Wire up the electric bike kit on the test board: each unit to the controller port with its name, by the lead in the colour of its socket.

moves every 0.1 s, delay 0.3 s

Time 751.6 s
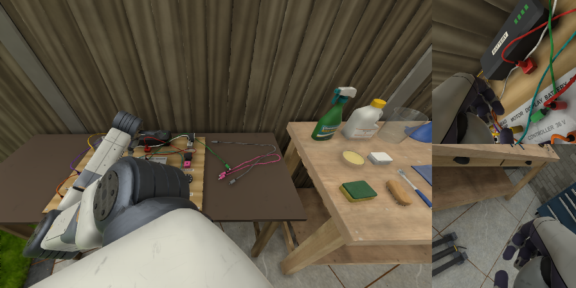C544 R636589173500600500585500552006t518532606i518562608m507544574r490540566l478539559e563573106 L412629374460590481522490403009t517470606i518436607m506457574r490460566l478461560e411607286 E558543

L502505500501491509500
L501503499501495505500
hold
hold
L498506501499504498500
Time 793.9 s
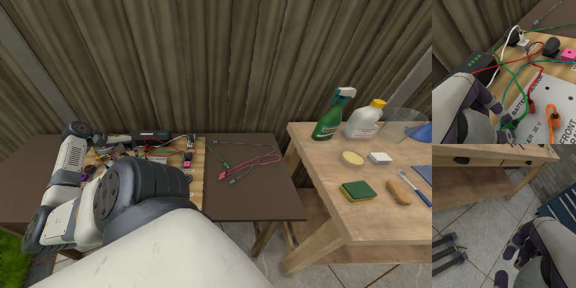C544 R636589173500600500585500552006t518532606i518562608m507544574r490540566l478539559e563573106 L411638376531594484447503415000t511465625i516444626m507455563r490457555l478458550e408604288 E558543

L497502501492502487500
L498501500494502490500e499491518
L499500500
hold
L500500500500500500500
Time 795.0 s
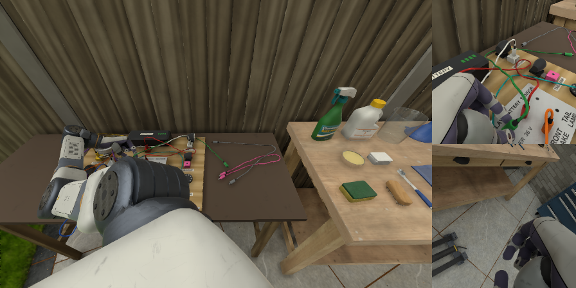C544 R636589173500600500585500552006t518532606i518562608m507544574r490540566l478539559e563573106 L410638376556576467445504417000t511465625i516444626m507455563r490457555l478458550e409599303 E558543

L500505503484497495500
L499505502487498496500
L499505501493499498500
L500504500
hold
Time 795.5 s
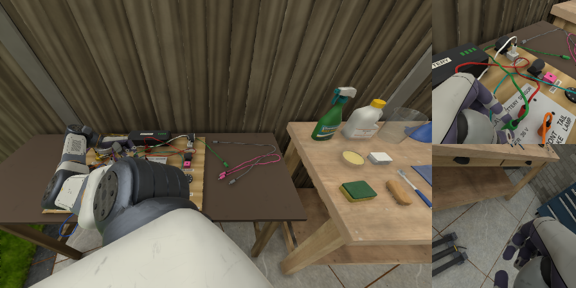C544 R636589173500600500585500552006t518532606i518562608m507544574r490540566l478539559e563573106 L410639376560568458447494415000t511465625i516444626m507455563r490457555l478458550e409596309 E558543

hold
hold
hold
L500501500
L500502500
hold
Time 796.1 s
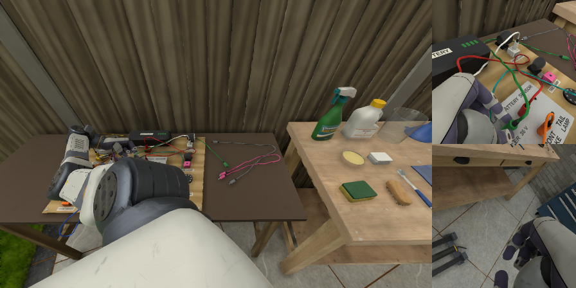C544 R636589173500600500585500552006t518532606i518562608m507544574r490540566l478539559e563573106 L410640376562564454448490415000t510465625i516444626m507455563r490457555l478458550e410595313 E558543

L499502501
hold
L500502500
hold
L500502500
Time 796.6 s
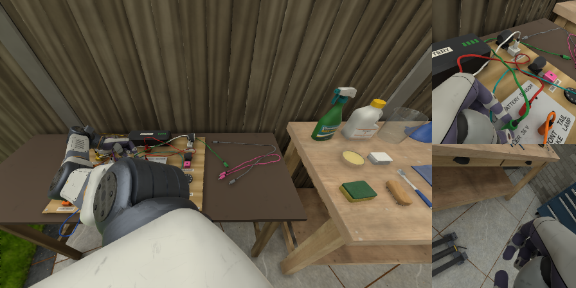C544 R636589173500600500585500552006t518532606i518562608m507544574r490540566l478539559e563573106 L410641376562564454448490415000t510465625i516444626m507455563r490457555l478458550e410595313 E558543

Lt503484495
L500502500t502482494i503515494
L500500500t502478492i503519492
hold
hold
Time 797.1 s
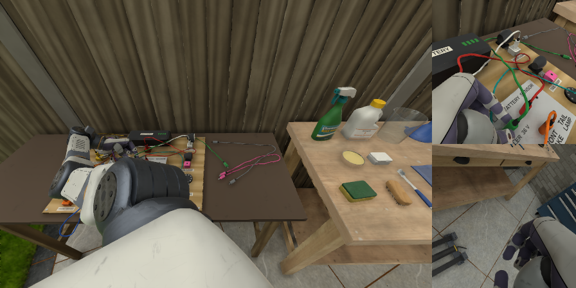C544 R636589173500600500585500552006t518532606i518562608m507544574r490540566l478539559e563573106 L410642376562564454448490415000t511465625i516445626m507455563r490457555l478458550e411595314 E558543

hold
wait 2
L500501500t504474490i504523490
L499501500t505471488i505525488
L498502500t505469486i505528486
L498502501t508469486i506529485
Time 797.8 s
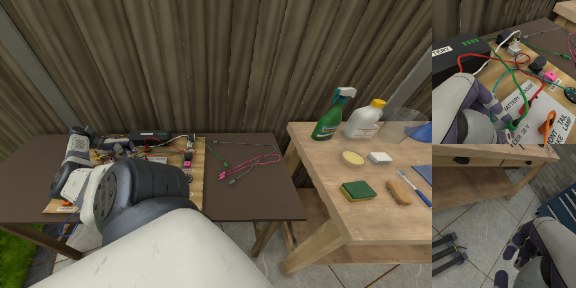C544 R636589173500600500585500552006t518532606i518562608m507544574r490540566l478539559e563573106 L410641376562564454448490415000t510464625i516445626m507455563r490457555l478458550e410595314 E558543

Lt508471488i505527487
L499502501
Lt509487494i502510494
L499501500
hold
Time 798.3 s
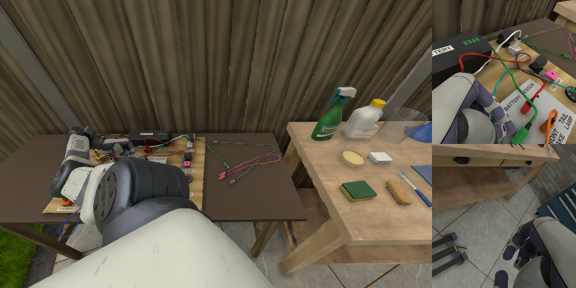C544 R636589173500600500585500552006t518532606i518562608m507544574r490540566l478539559e563573106 L410642376562564454448490415000t509449619i519462619m507455563r490457555l478458550e411595314 E558543

hold
hold
L500496501501499505500t508488495i502508495m500500501r500500501l500500501
L501491502502497510500t507500500i499496501m500501504r500500503l500500503
L502489500503495514500t506515504i497481505m500503506r500502508l501502507
L503490499505494517500t506521505i496476506m500501509r500502509l501503507
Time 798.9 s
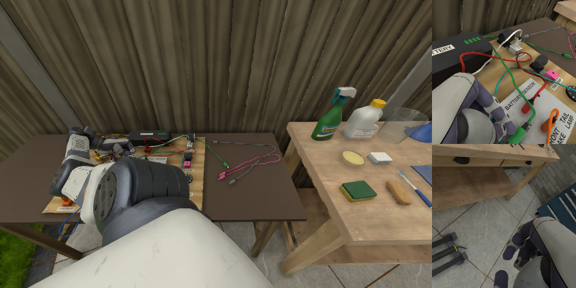C544 R636589173500600500585500552006t518532606i518562608m507544574r490540566l478539559e563573106 L409642376561564454448490415000t509449619i519461619m507455563r490457555l478458550e411594315 E558543

L504492497505494519500l501502505
L505494497505494519500r500501503e496508466
L505495497505493519500m500500502r500500501l500500501e501512471
L505496498506493519500l500500501e503512474
L505496498506494520500e505512478
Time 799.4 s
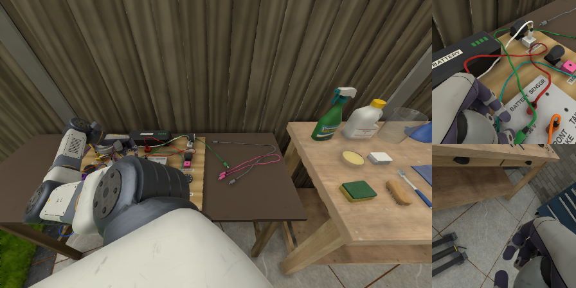C544 R636589173500600500585500552006t518532606i518562608m507544574r490540566l478539559e563573106 L410638376545582464459483410005t514468624i515439625m507457573r490460565l479461559e406597300 E558543

L505496497505494520500e506512481
L505496497505494519500
L504497497504494519500
L505499497504494519500e507510487
L505499497505494520500e511515490
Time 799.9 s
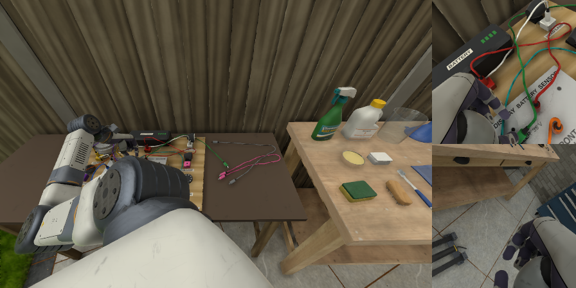C544 R636589173500600500585500552006t518532606i518562608m507544574r490540566l478539559e563573106 L411637375518595476476481405009t515470624i515437625m507457574r490460566l479461560e407602287 E558543

L505501497505493520500
L505502497505494520500
L505504497505494520500
L504504497505494520500
L504504497505493520500
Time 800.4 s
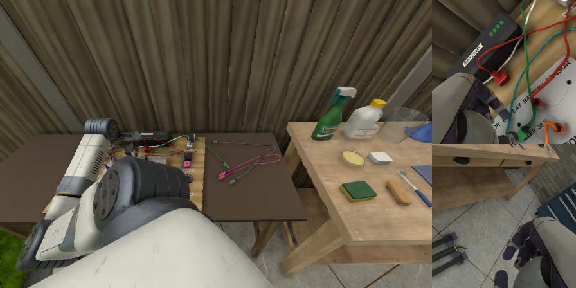C544 R636589173500600500585500552006t518532606i518562608m507544574r490540566l478539559e563573106 L412636374487598484493483402009t515470624i515437625m507457574r490460566l479461560e410607280 E558543

L505504497505494520500
L505504497504494519500
L504504498504494518500
L503502499504495515500
L502502499503496512500
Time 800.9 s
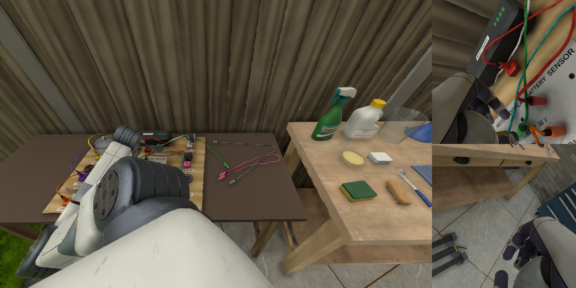C544 R636589173500600500585500552006t518532606i518562608m507544574r490540566l478539559e563573106 L413638373456589490507492401009t515470624i515437625m507457574r490460566l479461560e412609277 E558543

L501501499502498507500
hold
hold
hold
L499504499499500500500
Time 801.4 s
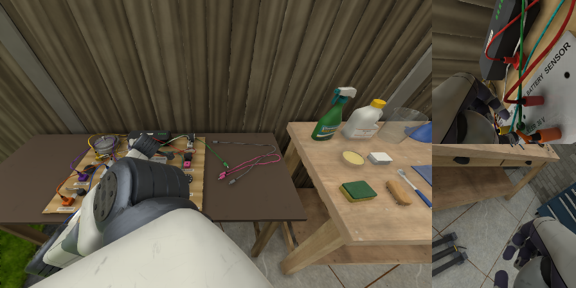C544 R636589173500600500585500552006t518532606i518562608m507544574r490540566l478539559e563573106 L414639372440580491515500401009t515470624i515437625m507457574r490460566l479461560e415612277 E558543

L498508498
L498511498
L499510499
L499508499
L499507499
hold
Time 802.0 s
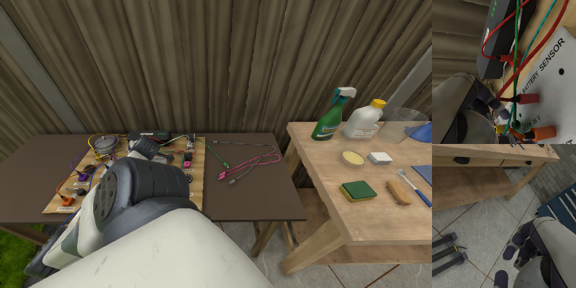C544 R636589173500600500585500552006t518532606i518562608m507544574r490540566l478539559e563573106 L413641372440579490515499401009t515470624i515437625m507457574r490460566l479461560e415612276 E558543

L500502500
L500501500
hold
hold
Lt500496500i501505500
hold
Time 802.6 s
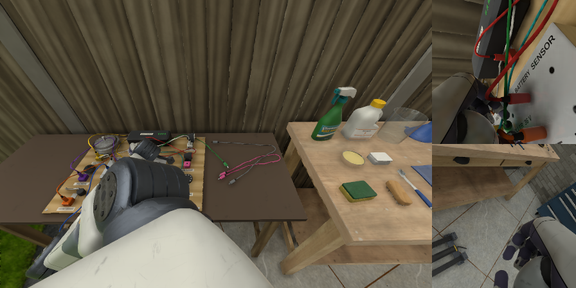C544 R636589173500600500585500552006t518532606i518562608m507544574r490540566l478539559e563573106 L413644372440579490515499401008t515470624i515437625m507457574r490460566l479461560e416613275 E558543

Lt500496500i501506500
Lt500496500i500505500
Lt501487496i502514495m500500499r500500499l500500499
Lt503475490i505526488m500500497r500500497l501500497
Lt504469486i506531484
Lt504469486m500500497r500500497l501499497
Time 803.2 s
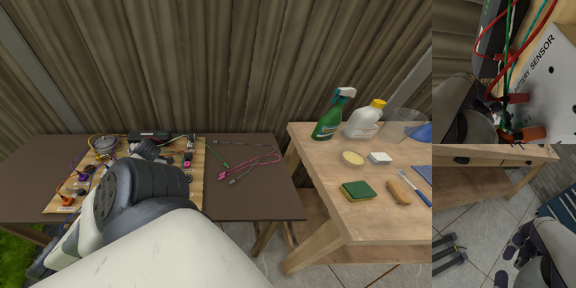C544 R636589173500600500585500552006t518532606i518562608m507544574r490540566l478539559e563573106 L413644372440579490515499401003t515467625i516442626m507457574r490460566l479461560e416613275 E558543

Lt504469486i507531484m500500497r500500497
Lt504468485i506532483m500500497r500500497l500500498
Lt504467484i506533482m500500497r500500497l500500498
Li507533481m500500497l500500498
Lt505466483i507534480m500500497r500499497l500499498
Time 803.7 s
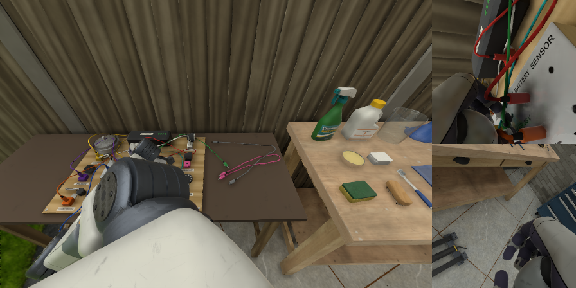C544 R636589173500600500585500552006t518532606i518562608m507544574r490540566l478539559e563573106 L413644372440579491515499401000t515464624i516444626m507456570r490460562l479460556e416613275 E558543

Lt506466483m500500497l500499498
Lt506473489i505528486m500500497r500499498l500499498
Lt506481493i503521491r500499498l500499498
Lt507482494i503520492m500499498
Lr499499499
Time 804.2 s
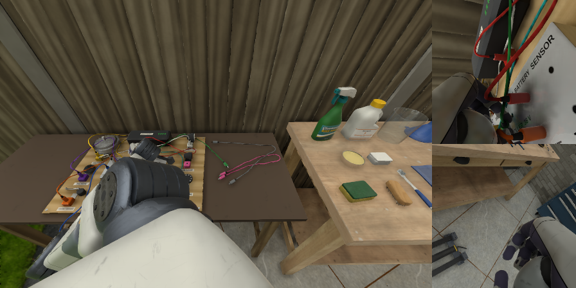C544 R636589173500600500585500552006t518532606i518562608m507544574r490540566l478539559e563573106 L413644372440579491515499401000t511463623i516444626m507456565r490459558l479460552e416613275 E558543

Lr499498499
hold
Lt505486494i498514492r500499500
Lt506480490i499520488
L500496501499502496500t507479490i501522487
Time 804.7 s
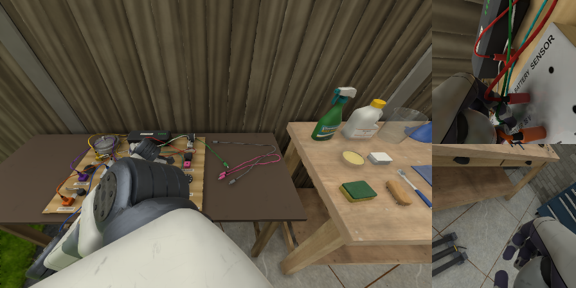C544 R636589173500600500585500552006t518532606i518562608m507544574r490540566l478539559e563573106 L413644372440579491515499401000t512455621i522453623m507455562r490458556l478459550e416613275 E558543

L499493502498505492500t508484493i502516491
L498491503497508489500t508489495i502510494
L497492502497510486500t509485492i503513491
L497493502498509487500t510480489i504518488
Lt510477486i505520485
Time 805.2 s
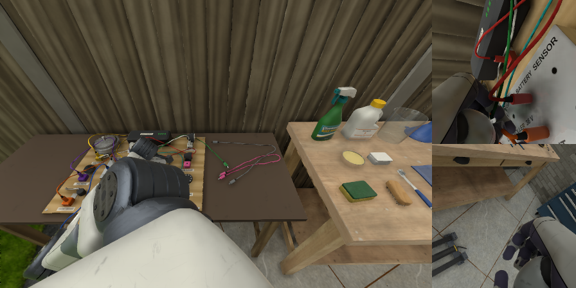C544 R636589173500600500585500552006t518532606i518562608m507544574r490540566l478539559e563573105 L413643372444582491512497401000t509449619i519461619m507455562r490457556l478458550e415612275 E558543

L500499500499502498500t510477486
Li504517487
Lt509484491i502511493
Lt508490496i501505498l500499500
Lt508498501i500498502m500500499r500499499
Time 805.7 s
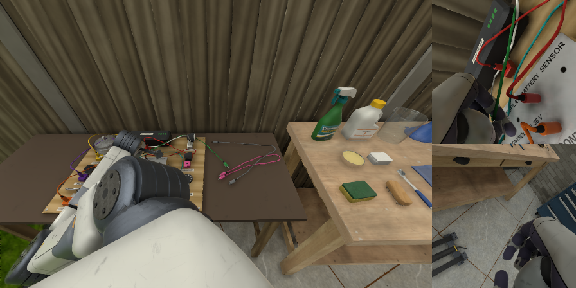C544 R636589173500600500585500552006t518532606i518562608m507544574r490540566l478539559e563573106 L413641373456590494500493400000t509446617i520466616m507455562r490457556l478458550e411608274 E558543

Lt507499501m500500499r500500499
Lt508493497i501504497m499500500
Lt505512506i497487507m500502513r500504511l501503509
Lt506511506
Lt506508505i498489505l501502507
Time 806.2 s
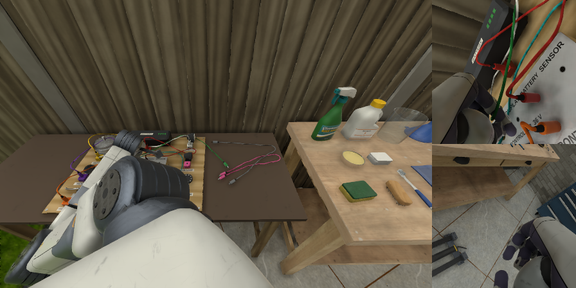C544 R636589173500600500585500552006t518532606i518562608m507544574r490540566l478539559e563573106 L413641373456589493500493400000t509447618i520464618m507454562r490456555l478458550e411608274 E558543

Lt507505504i499493503
Lt507504504
hold
Lt508497500i500501499m500500501
Lt510480492i503517491m500501498r500499498l500500498
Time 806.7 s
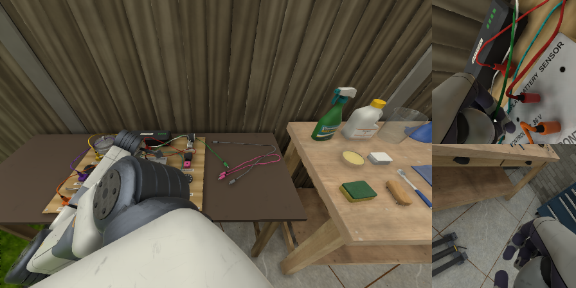C544 R636589173500600500585500552006t518532606i518562608m507544574r490540566l478539559e563573106 L413641373456589493500493400000t508450621i518459622m507457573r490460566l479461559e411608274 E558543

Lt512465481i506529479m500500497r500500497
Lt513463478i507531476m500500497r500500497l501500497
Lt512465479i506527478m500500497r500500497
Lt513468481i506524481m500500497r500500497l501499498
Lm500500497r500500497l500500498
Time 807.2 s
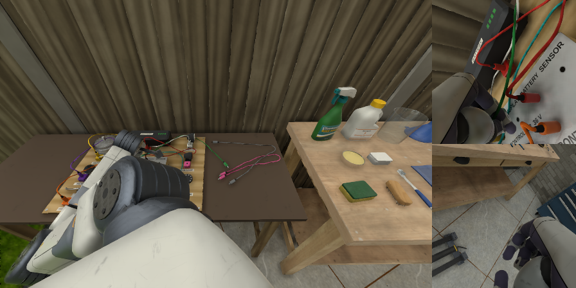C544 R636589173500600500585500552006t518532606i518562608m507544574r490540566l478539559e563573106 L413641373456589493500493400000t508448622i519462621m507455572r490460564l479461558e411608274 E558543

Li505522483m500500497r500500497l500500498
Lm500500497l500500498
Li505523481r500499497l500499498
Li506524481l500499498
hold
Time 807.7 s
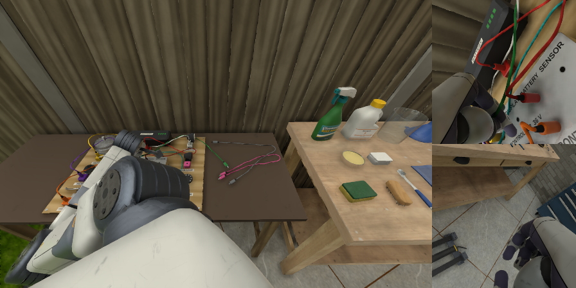C544 R636589173500600500585500552006t518532606i518562608m507544574r490540566l478539559e563573106 L413641373456589493500493400000t507444620i520465619m506452570r490460560l479461554e411608274 E558543

L501501502r500499499l500499499
L502502505
L502504507r499499499l500499499
L502506507r499499499
L501506505r500498499
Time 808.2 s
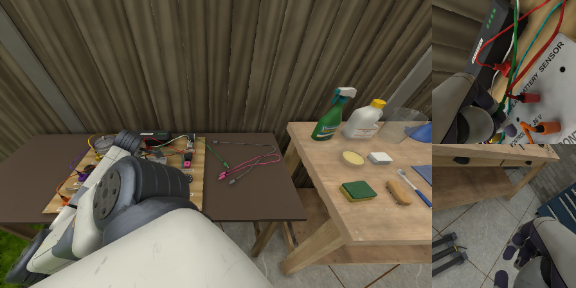C544 R636589173500600500585500552006t518532606i518562608m507544574r490540566l478539559e563573106 L413641373456589493500493400000t506443620i520465619m506451569r490459557l478459552e411608274 E558543

hold
L500501500r500499500
hold
hold
hold
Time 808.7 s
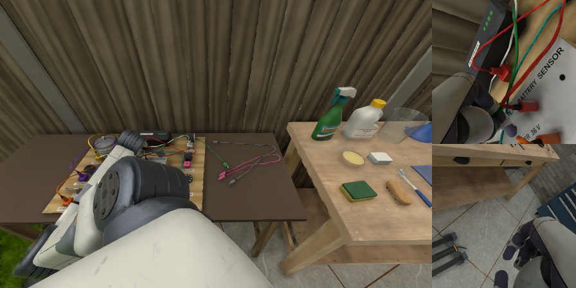C544 R636589173500600500585500552006t518532606i518562608m507544574r490540566l478539559e563573105 L413643376456589493500493400000t506443620i520465619m506451569r490457556l478458551e412609276 E558543

Lt513474485i505520485m500501499l500500501
Lt511493496i501502497m500502500r500502504l501502502
Lt509520504i497478506m500504503r500504505l500501504
Lt507529505i495467507m500505505r500502508l500502505
Lt507531505i495464507m500504505
Lt507522504l500500502
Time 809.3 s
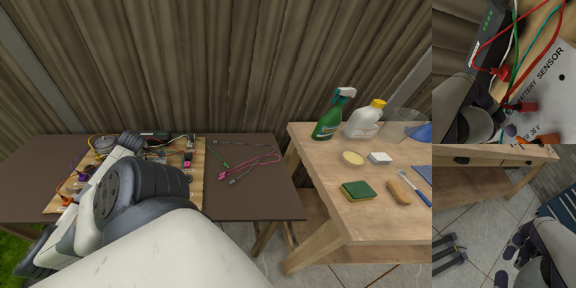C544 R636589173500600500585500552006t518532606i518562608m507544574r490540566l478539559e563573106 L414643375456589493500493400000t506444620i520465619m506451569r490457557l478459552e412609276 E558543

Li499493500r500500502l501500502
Lt501501500i500502500
L500499500l501500502
hold
Ll500500501
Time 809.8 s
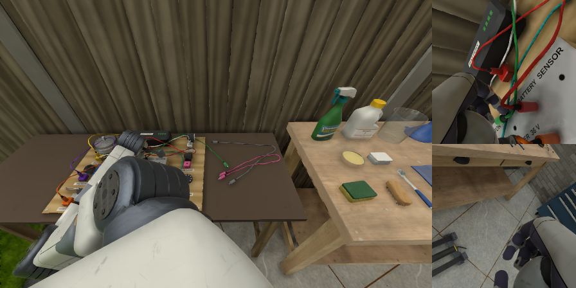C544 R636589173500600500585500552006t518532606i518562608m507544574r490540566l478539559e563573106 L413643375456589493500493400017t514475625i515428625m506457575r490460565l478460557e412609276 E558543

hold
L500499500
hold
hold
hold
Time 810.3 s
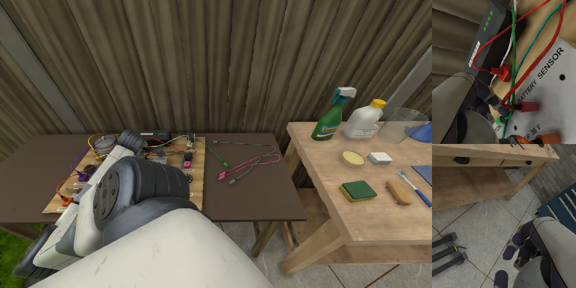C544 R636589173500600500585500552006t518532606i518562608m507544574r490540566l478539559e563573106 L413643375456589493500493400016t515475625i515431625m506457575r490460566l479461559e412609276 E558543

L500499500
hold
hold
hold
L501491500
L501481500500501500500
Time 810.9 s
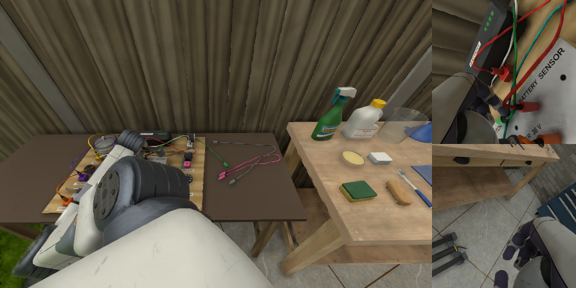C544 R636589173500600500585500552006t518532606i518562608m507544574r490540566l478539559e563573106 L414642375456589493500493400016t515475625i515431625m506457575r490460566l479461559e412609276 E558543

L501474502500504500500e497497505
L499472503500507500500e500501505
L497472505500512500500e498497503
L494474506500516500500e495494501
L494479506500515500500e496495501
L495485504500512500500e499499502
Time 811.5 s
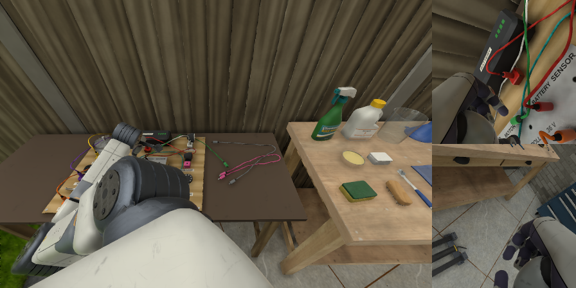C544 R636589173500600500585500552006t518532606i518562608m507544574r490540566l478539559e563573106 L414633376456589496495493400016t515475625i515431625m506457575r490460566l479461559e411608278 E558543

L497491502500507500500e500500501
L499497501
hold
hold
hold
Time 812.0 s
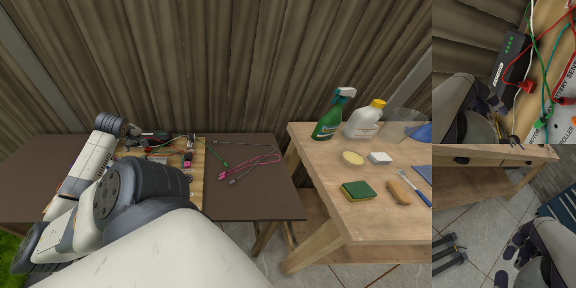C544 R636589173500600500585500552006t518532606i518562608m507544574r490540566l478539559e563573106 L411624379455589505474493404016t515475625i515431625m506457575r490460566l479461559e410606279 E558543

Lt500501500i500499500
Lt500509502i499490502
Lt500522501i500477501
Lt500531499i500470498
Lt500527497i501475496
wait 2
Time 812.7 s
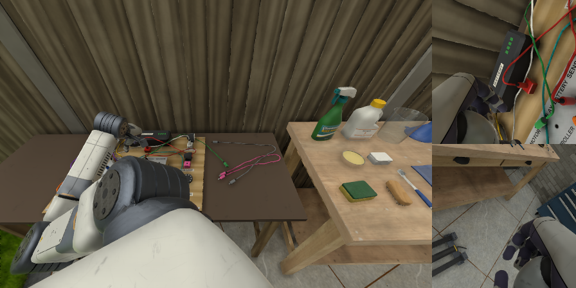C544 R636589173500600500585500552006t518532606i518562608m507544574r490540566l478539559e563573106 L411624379456589505474493404032t515485626i514419627m506457575r490460566l479461559e410606279 E558543

Li500499500
hold
hold
hold
L498501501501500502500t500489501i500511502
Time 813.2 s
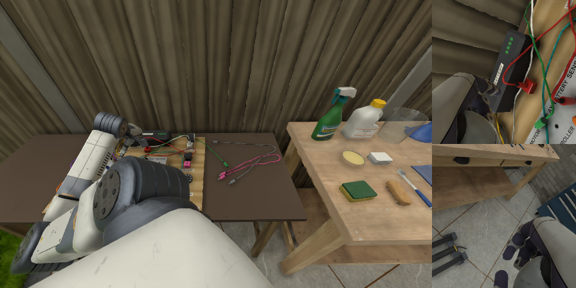C544 R636589173500600500585500552006t518532606i518562608m507544574r490540566l478539559e563573106 L411624379456589505474493404071t515511623i515394623m506457575r490460566l479461559e410606279 E558543

L497503501503500505500
L497504502503499506500t500488500i500513500
L497504502503499506500t500490495i499511492
L497503502503500506500t500489488i500511487
L497504502504500506500t501488484i501511484
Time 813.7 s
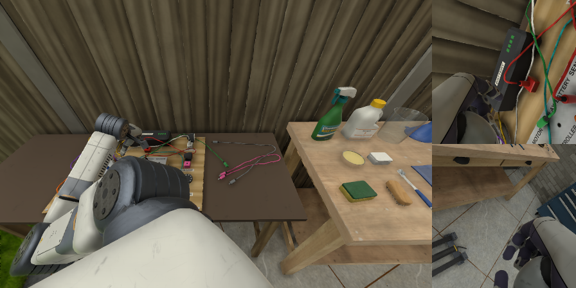C544 R636589173500600500585500552006t518532606i518562608m507544574r490540566l478539559e563573106 L410625379452587507474494404055t515501624i515405626m506457575r490460566l479461559e410606278 E558543

L497504502504500506500t501490487i502510490
L496504502503499506500t501487493i501510495
L496505501503499506500i501509499
L497505502503499506500t501492499i500502499m500500499
L497505502503500506500t501491497i502510496m500500498r500500498l500500499
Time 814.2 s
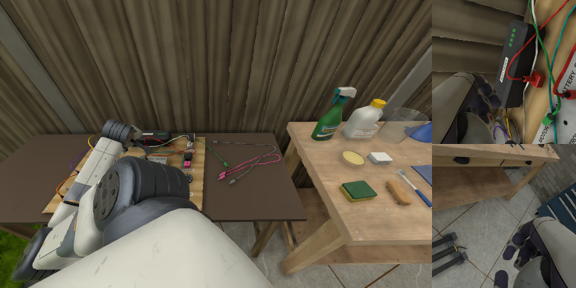C544 R636589173500600500585500552006t518532606i518562608m507544574r490540566l478539559e563573106 L409626380443582512476497403027t516483608i516425608m506457575r490460566l479461559e412608276 E558543

L496505502503500506500t501497500i501505500m500499500r500500501l500500501
L496508501503500505500t500501501r500500501l500500501
L498511501502500504500t500501501m500500501r500500501
L499513501t500499500i500502500
L500514500t501489495i502512494m500500498r500500498l501500498
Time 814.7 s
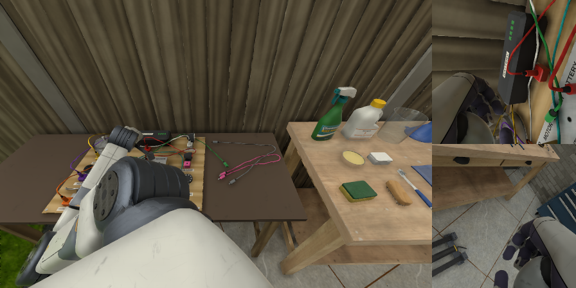C544 R636589173500600500585500552006t518532606i518562608m507544574r490540566l478539559e563573106 L406628381435575515477499403009t518471606i518436606m506456574r490460566l478461559e413610274 E558543

L500515500t500499500i499500500m500499500r500500499l501500500
L500514500i499496502m500500501r500500501
L500514500m500500501r500500501
L501514500
L500515500
